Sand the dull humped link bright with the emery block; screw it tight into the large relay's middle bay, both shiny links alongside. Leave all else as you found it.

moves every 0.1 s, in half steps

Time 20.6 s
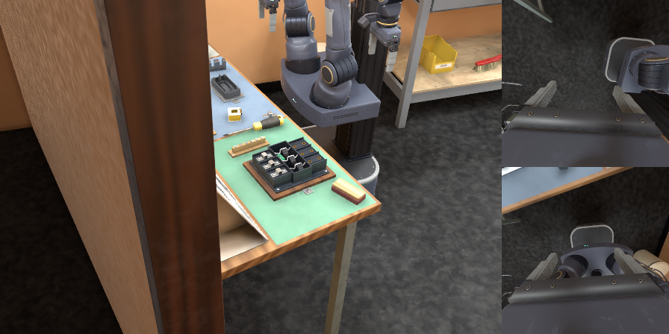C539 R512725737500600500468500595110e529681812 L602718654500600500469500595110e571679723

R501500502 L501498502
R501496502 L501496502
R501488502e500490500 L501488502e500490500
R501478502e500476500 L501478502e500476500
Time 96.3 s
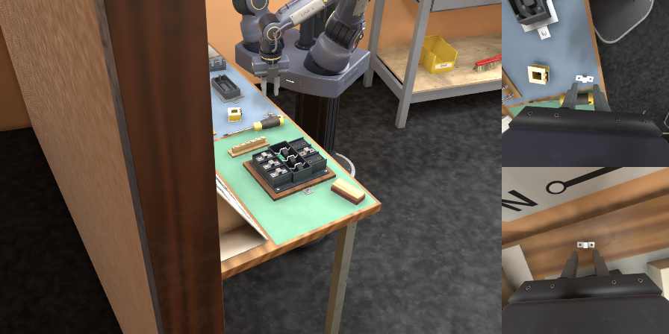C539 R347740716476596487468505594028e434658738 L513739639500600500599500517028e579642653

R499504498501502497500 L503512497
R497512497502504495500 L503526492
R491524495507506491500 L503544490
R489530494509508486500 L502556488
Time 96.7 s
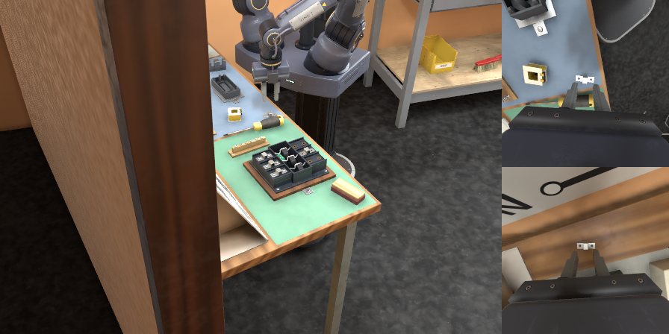C539 R346743715480597490470504595028e431663736 L513745638500600500599500517028e577644651

R493536494509510486500 L503550492
R497536497509510486500 L504530499
R500530500 L504514500
R501522502501502497500
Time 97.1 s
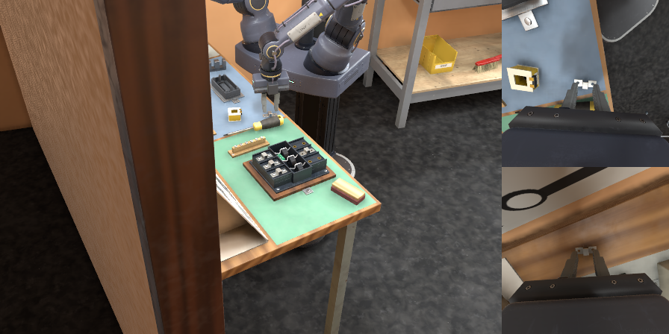C539 R345752714490599497477500597028e426675732 L513753636500600500599500517028e575647647

L503500501
R503500501
hold
hold
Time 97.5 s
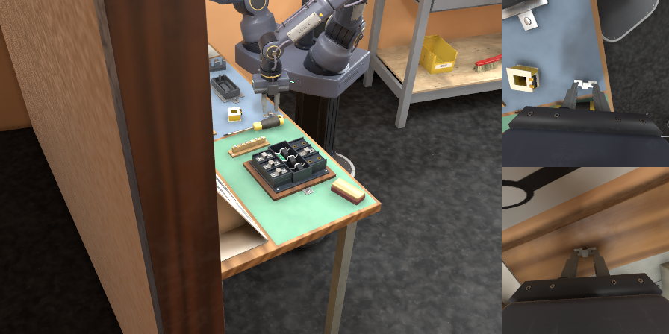C539 R345753714490599497477501597028e425676732 L513753637500600500599500517028e574647647

R502506499 L503506501
R502514499 L503514501
R503516501 L503516501
R504514500 L501514502
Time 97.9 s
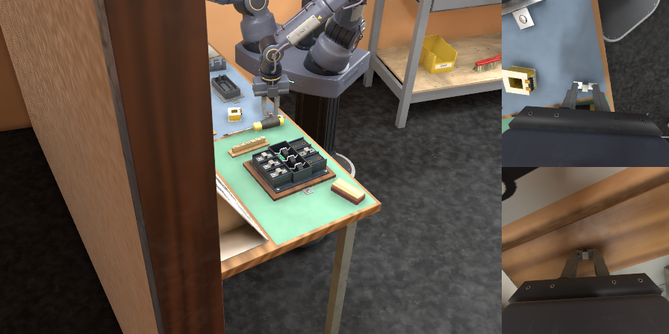C539 R344756714490599497477501597028e425677732 L513756637500600500599500517028e573648646

R504508500 L501510502
hold
hold
R503498501500500500472 L504498499498500501472
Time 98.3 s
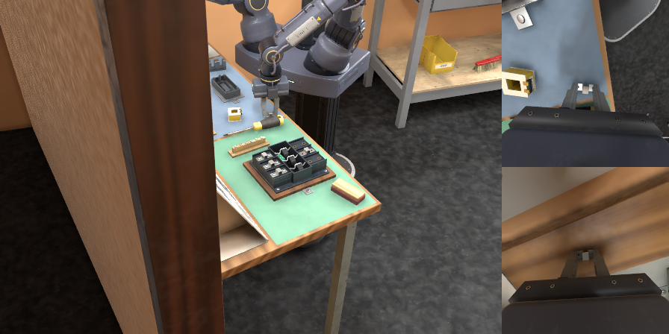C539 R345757714490599497477501597028e425677732 L513757637500600500599500517028e573648645

hold
L503498501
hold
hold
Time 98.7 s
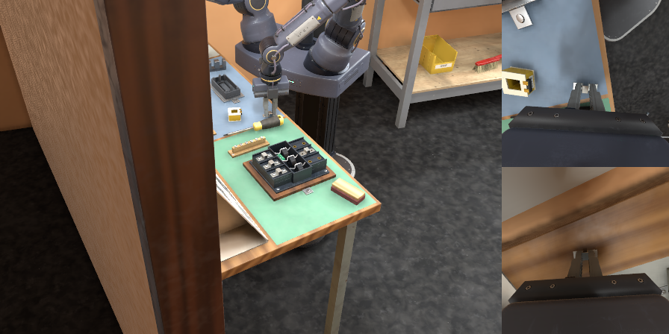C539 R345757714490599497477501597011e425677732 L513757637500600500599500517011e573648646

hold
hold
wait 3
R503484501 L503488501
R503468501 L503474501
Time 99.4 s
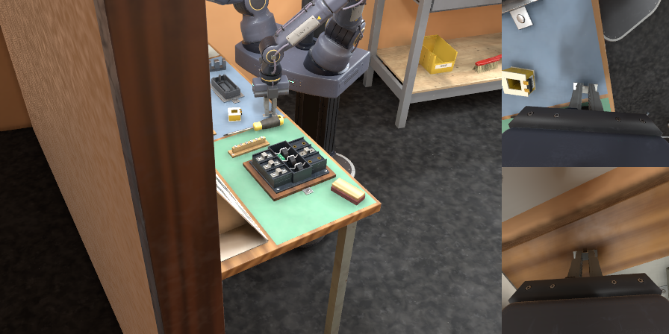C539 R345756714490599497477501597011e425677732 L513756637500600500599500517011e573648646

R503444501 L503452501501498502500
R508426503 L503432501501492502500
R524416512e529450502 L506418500500482500500
R541416522 L511414500502472499500
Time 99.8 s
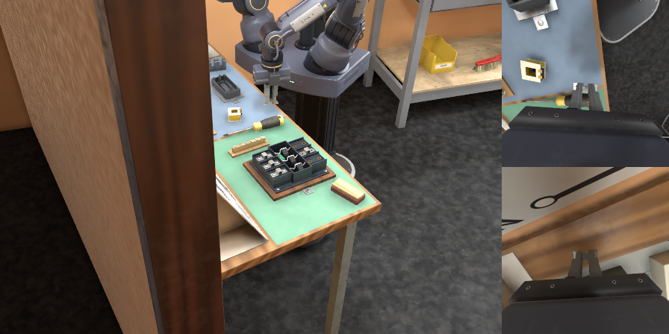C539 R347742715490599497477501597011e429669733 L514743636499600499597501524011e579642652

R562428531 L524424501502468499500
R579444536502498499500 L537436501500468500500
R589458525504490499500 L549452498500468500500
R596468509504480499500 L557464497500466500500
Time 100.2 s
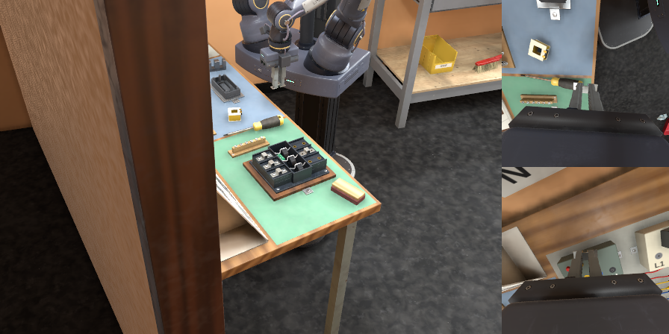C539 R362729722490599497474500596011e443650738 L521728636499600500588501547011e588637662

R602478496503472497500 L564472498500466500500
R603484489503468497500 L567478501500466500500
R600488486505466496500 L571482500499466498500
R597488485505466496500 L573484499501468497500
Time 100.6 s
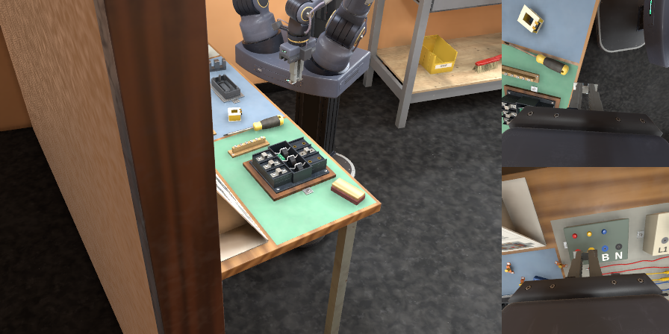C539 R384726720492600498452498588011e457637747 L535723636500600499573501568011e597633674

R596490486505466496500 L573482499500470500500
R592490487502466495500 L568484499500474500500
R587488487502466495500 L551488499500484500500
R587490487503466497500 L530492501500492500500
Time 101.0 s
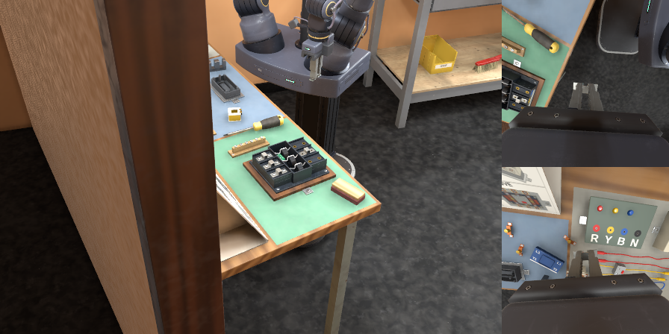C539 R405723717495600498431498572011e466632758 L549720636499600500559501581011e603631685

R591490486503466497500 L515496500
R596488488502466495500 L505498502499498498500
R596488488502466495500
R597488485500468496500
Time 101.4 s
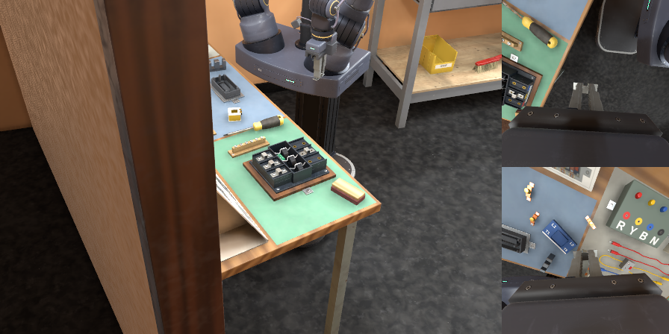C539 R425721713498600499414498552011e471631769 L551720636500600500557500582011e603631686

R594490487501472497500
R584490490501478497500
R560492494500486496500
R537496496499492498500
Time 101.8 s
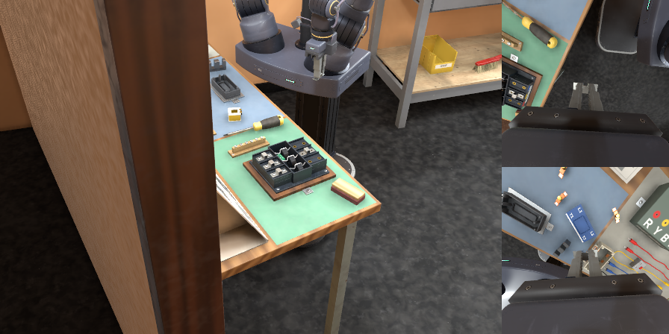C539 R443719711500600500407500536011e473631777 L551720636500600500557500582011e603631686

R516498498
hold
hold
hold
hold
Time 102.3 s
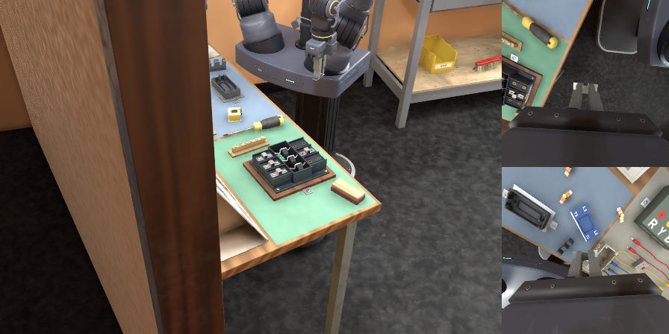C539 R445719710500600500406500535011e473632777 L551720636500600499557500582011e603631686

hold
R499500503
hold
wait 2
B500502499
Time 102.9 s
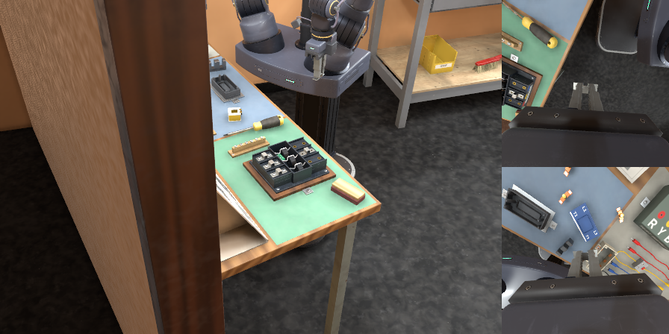C539 R444719710500600500406500535011e473632777 L551720636500600499557500582011e603631686

B501507497
B502515493
L504500499 B504523489
B505530485
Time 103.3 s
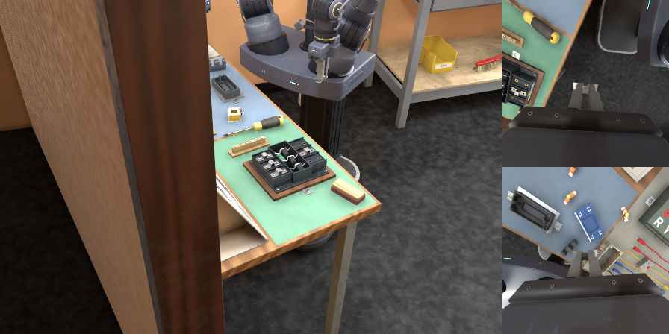C539 R449719708500600499407500538011e478632775 L553720630500600499560500580011e606631681

B506538481
B507544479
B509550475
B510554473
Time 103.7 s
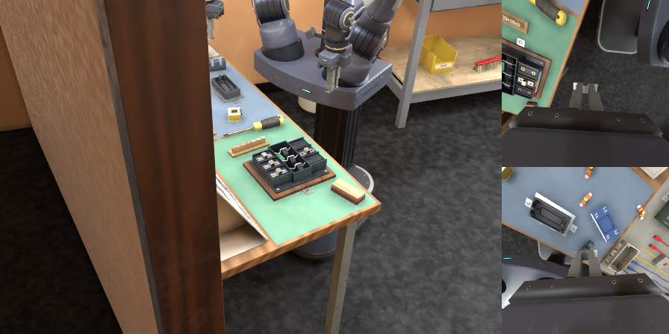C539 R461719700500600500410500544011e494632765 L560720615500600499565500576011e615631663

B511560471
B511564469
B512567467
B512569466
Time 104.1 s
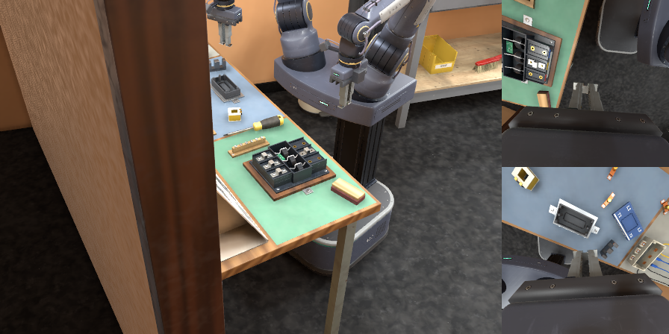C539 R478719687500600500415500552011e516632750 L568720593500600499572500569011e627631636

B512568467
B512569466
B512568467
B512565468
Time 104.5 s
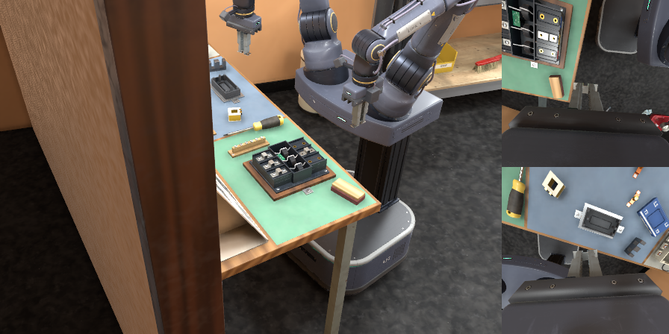C539 R493719672500600500421500561011e538632730 L573720570500600500579500562011e637631606

B512563469
B510560471
B509556472
B509550475
